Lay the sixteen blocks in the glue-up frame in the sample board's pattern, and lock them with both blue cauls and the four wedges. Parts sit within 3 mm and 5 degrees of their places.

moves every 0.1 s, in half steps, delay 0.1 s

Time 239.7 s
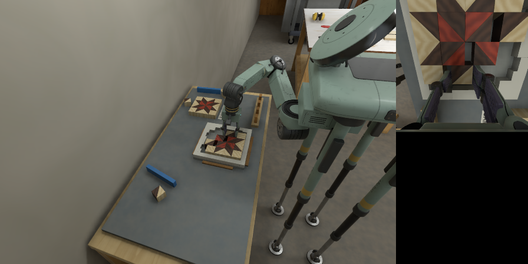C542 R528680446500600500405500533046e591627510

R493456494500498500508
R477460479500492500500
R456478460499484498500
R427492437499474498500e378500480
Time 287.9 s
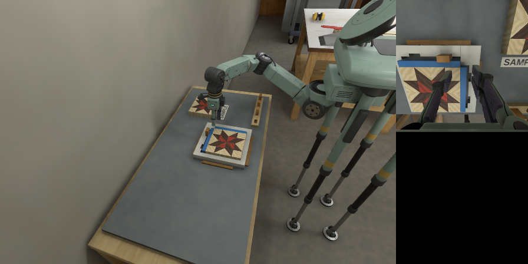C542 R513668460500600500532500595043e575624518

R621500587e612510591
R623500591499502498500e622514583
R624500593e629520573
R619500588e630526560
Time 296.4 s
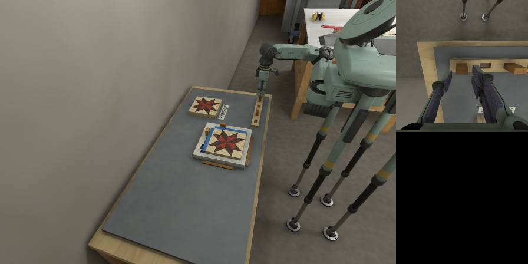C542 R585672526500600501467500406043e671633545

R503536501499500498496
R501528502
R500514500500500500478
hold
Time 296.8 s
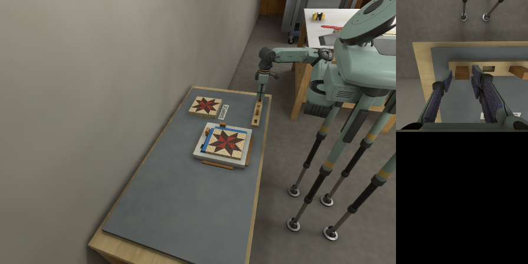C542 R585679527500600500467500406040e671636545

R500498500
hold
hold
hold
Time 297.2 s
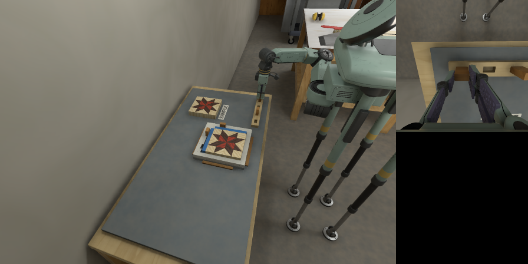C542 R585679527500600500467500406029e671637545

R499478498
R496452495500504500500
R487426477500514500500e478442489
R471416456502526499490e461418483
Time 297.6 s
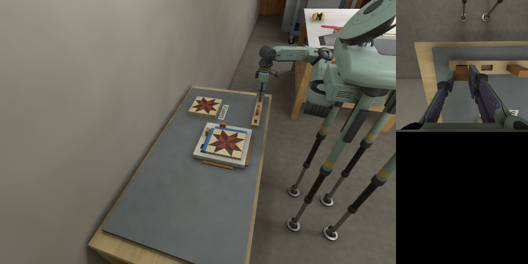C542 R585676526500600500466500406029e671634545

R450428425503546497500e426424493
R437456402503560497500e388458511
R427478389505570496500e361480519
R425492384505574496500e354472503
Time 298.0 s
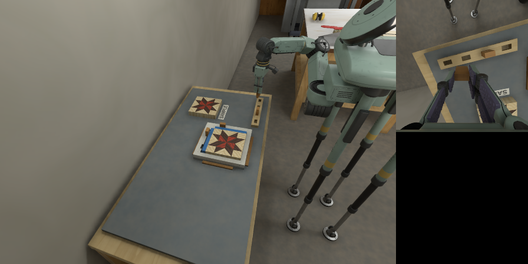C542 R576660512502600502439503421029e656620544

R424500382502574495500e358466484
R426502381500574496500e355484477
R424502382500574496500e347508473
R425506384500572496500e351514463
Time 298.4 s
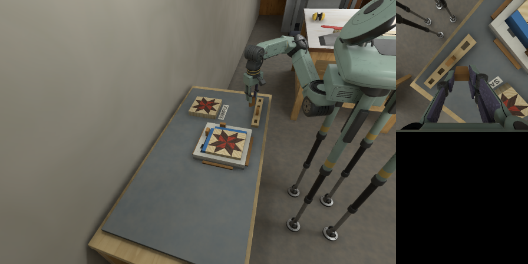C542 R562658490508600503410508457029e624614541

R427512383500572496500e365516453
R430520390499568496500e378526450
R444528415497554497500e413524460
R461530440497538499500e441522472
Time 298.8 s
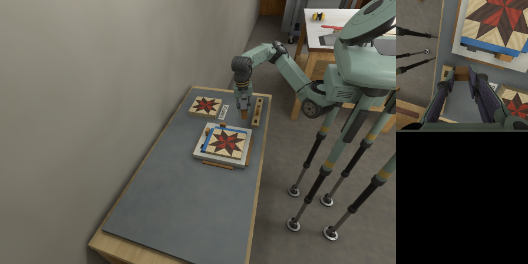C542 R547660465513599499401513509029e595617531

R479522470498522501500e466526490
R491514489e481528501
R497508499e493518505
hold
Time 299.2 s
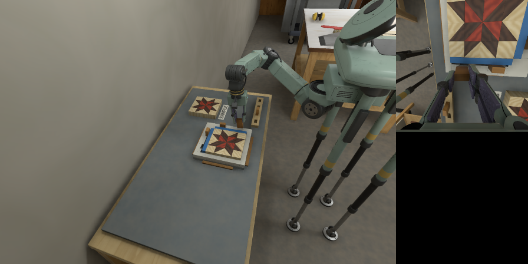C542 R540665454513599495406514532029e586622527

hold
hold
R500518500
R500532500
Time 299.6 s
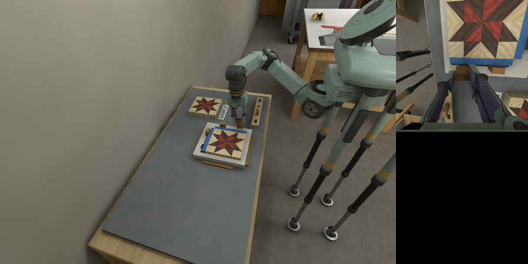C542 R540666454513599495406514532029e585623528

R499530498
R499516498
R497506499
R496504501
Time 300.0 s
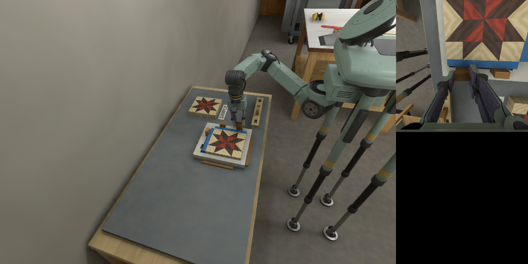C542 R540671453513599495406514532029e585625528

R500506500502500506500
R506510498504500511500
R507514497506500515500
R507516497506500515500
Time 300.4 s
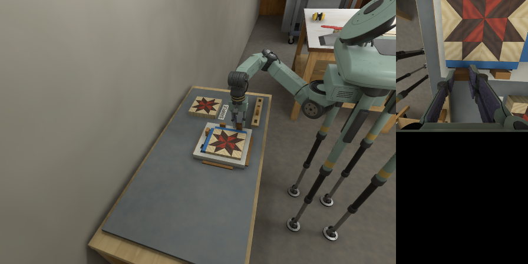C542 R540672453508600497406508532029e585625529

R507518497505500513500
R504516499
R502510499499500503500
R500502500
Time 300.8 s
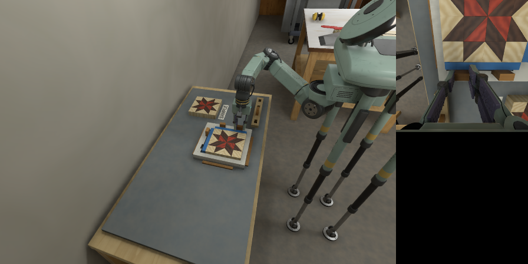C542 R541676453500600500405500532029e587624530

R500500500500500500500
hold
hold
R500500500500500500510
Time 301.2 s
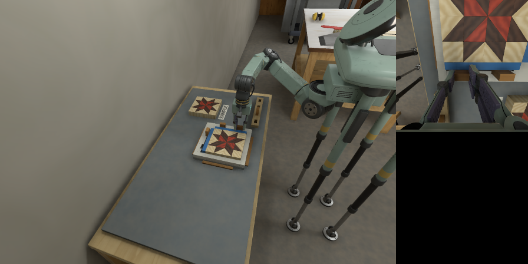C542 R541676453500600500405500532029e588624530

R500500500500500500509
hold
hold
R500488500
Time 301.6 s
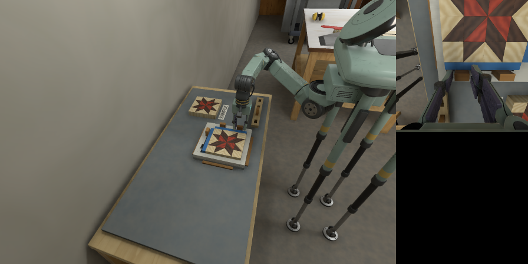C542 R541676453500600500405500532038e588624530

R500466500
R504456505500496500505
R512466513500486500500
R523482530500468500500
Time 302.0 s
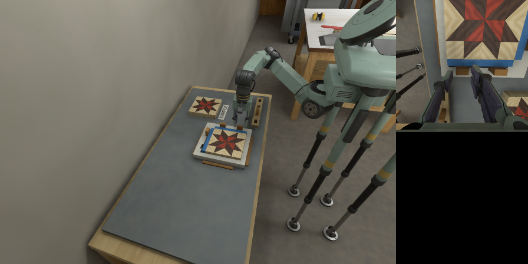C542 R542670453500600500405500531039e588622530

R539494549500446500500
R551498563500430500500
R557500572502422499500e566534551
R560500575502418499500e590510548
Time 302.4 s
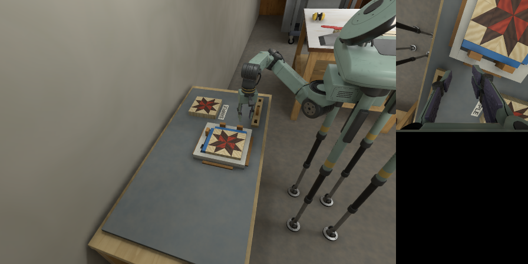C542 R551668464499600499401499489043e595628537

R562500574502416499500e603500542
R562504574501416497500e603506536
R560510575501416497500e613502528
R557514572502420499500e620492519
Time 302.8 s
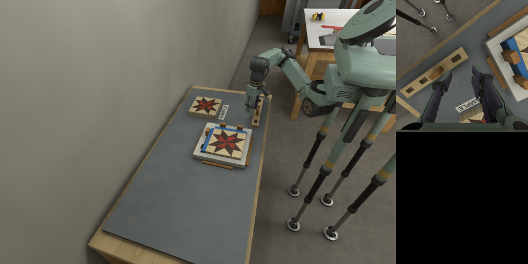C542 R563668480500600500425499434043e616631547

R554518564502428499500e606502511
R541520548501446497500e578510507
R523516530501468497500e548504502
R510506513500484500500e523496497
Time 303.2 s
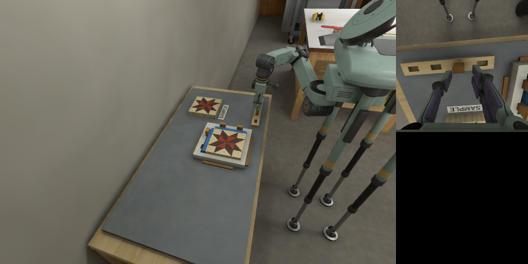C542 R573672492500600500462500408043e638632550

hold
hold
R500502500
hold
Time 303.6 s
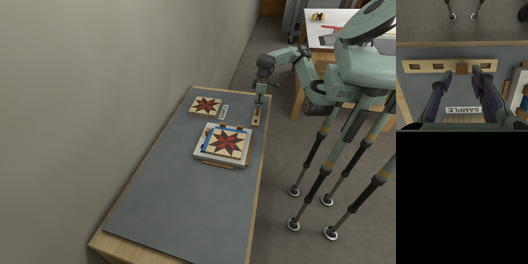C542 R574672493499600500466500406043e641632550

R500512500
R500530500501498497500
R500538500501498497496
R500528500
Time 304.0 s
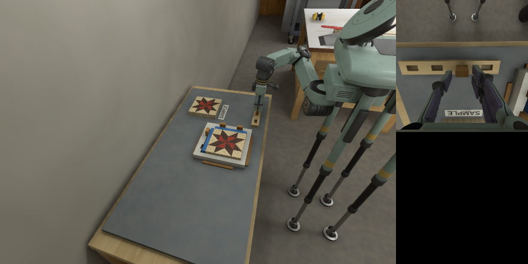C542 R574677493501600500467501406043e641633551

R501514502500500500478
R501502502
hold
hold
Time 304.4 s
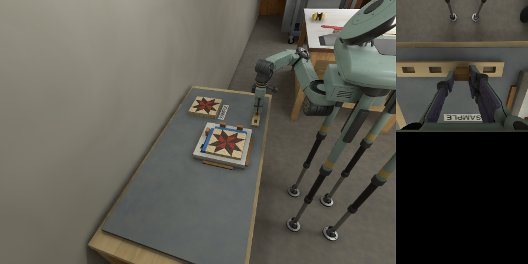C542 R574679493501600500467501406030e641635551

hold
R499476498
R496450495
R478424483498500501500e472452485
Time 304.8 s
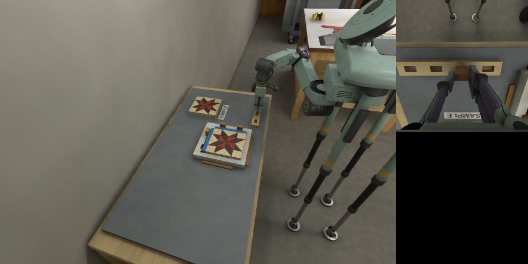C542 R574676493501600500467501406029e641634551

R454412467e443438477
R426424444496500501500e409434468
R403444425e388440459
R389470417494500502500e373464456
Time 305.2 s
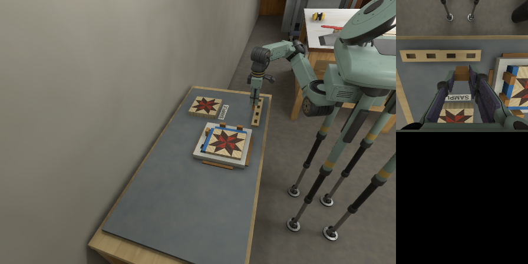C542 R562659484500600498467498406029e629623546

R386490414495500504500e362498457
R388502416493500505500
R384504411493500505500
R385502413495500504500e388506431
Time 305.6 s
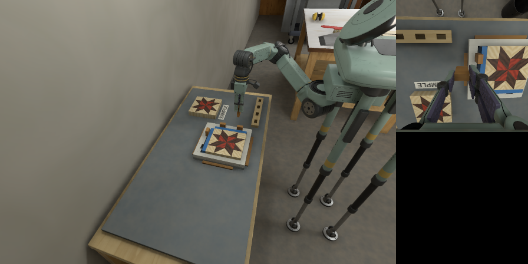C542 R542657469500600495467495406029e601619536

R385502413495500504500e384526426
R386504414493500505500e394528420
R386508414493500505500e408516412
R386518414495500504500
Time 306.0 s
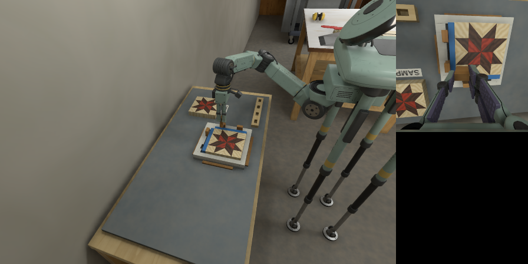C542 R515657448499600490467490406029e578622520

R392528419496500506500
R413536434
R438536454497500503500
R466528475
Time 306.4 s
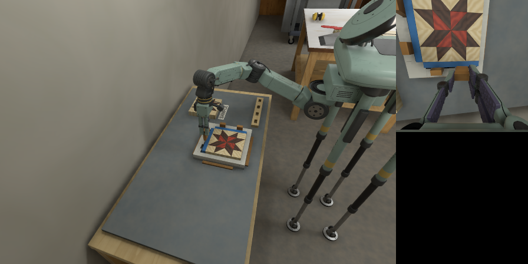C542 R496662433498599488468488406029e563625500

R485518491499500503500
R496510500
hold
hold
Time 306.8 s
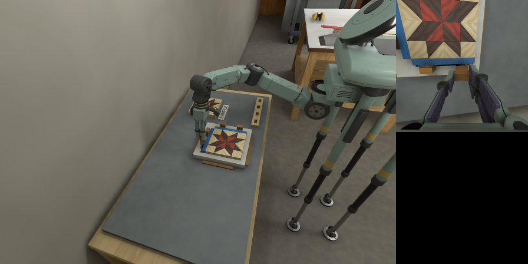C542 R493665430496599487468487406029e560628497

hold
R502518499
R502532499
R502530499
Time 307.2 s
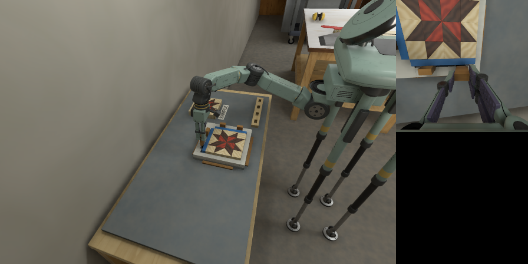C542 R493667430496599487468487406029e560628497

R500516500
R501506502
R501504504
R501506502504500499500
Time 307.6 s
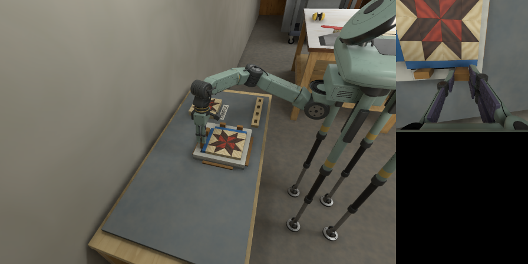C542 R493671430496599487468487406029e560630498

R500510496511500496500
R498516490517500493500
R498518490517500495500
R497518493511500496500
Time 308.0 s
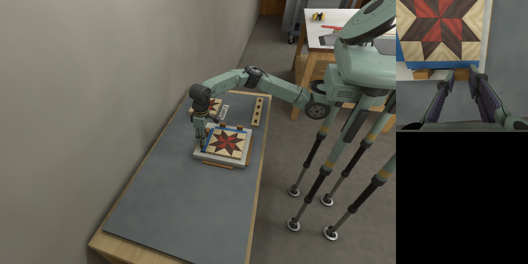C542 R493674429499600495468496405029e558630494

R499516496506500498500
hold
hold
hold
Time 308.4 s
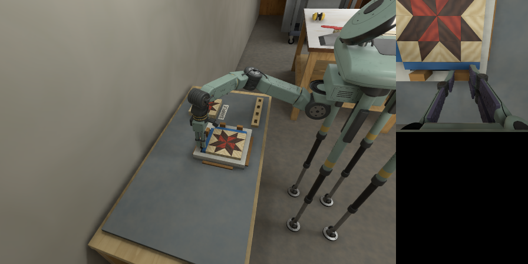C542 R492676429501600500468500405029e557630490

R500502500500500500510
R500502500502500499509
hold
R499498498500500500500
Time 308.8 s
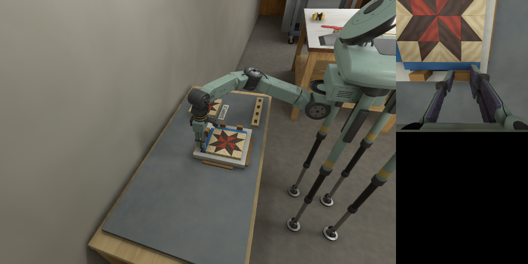C542 R492676429501600500468501405037e557630490

R500486500
R500468500
R507444501500500500522
R516422502
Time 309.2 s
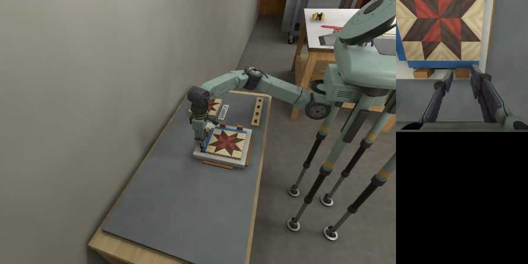C542 R492673429501600500468500405038e557629489

R538414508500500500540
R562418514500500500540
R577432519500500500540
R577448519500500500540
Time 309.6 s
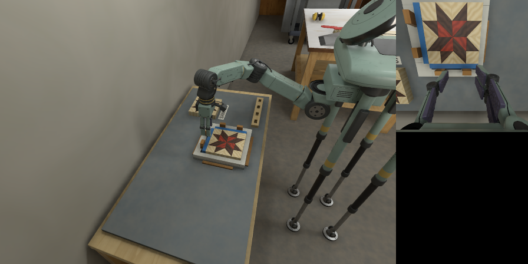C542 R502654431500600500468500405062e561620492

R557468514499500498534
R528486506501500497500
R507498501
hold
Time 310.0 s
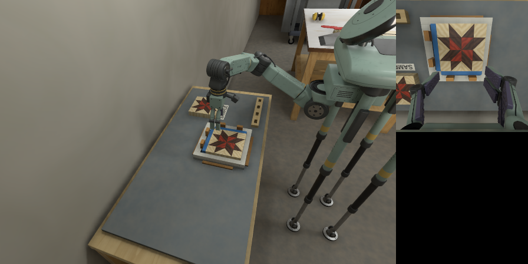C542 R512649433500600500468500405097e567616499

hold
hold
hold
hold
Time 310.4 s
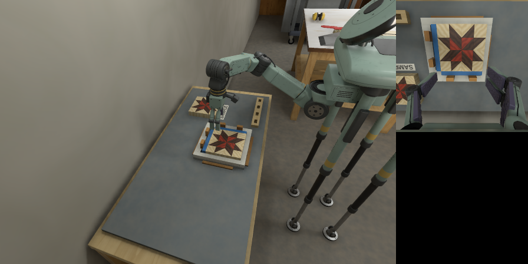C542 R512648433501600500468500405100e567616499

hold
hold
hold
hold
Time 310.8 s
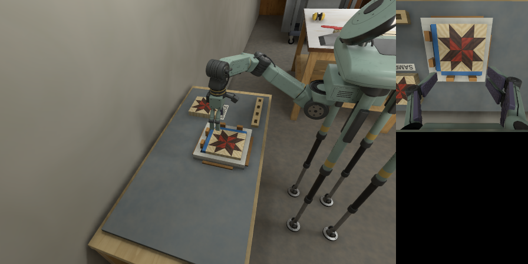C542 R512649433501600500468501405100e567616499

done
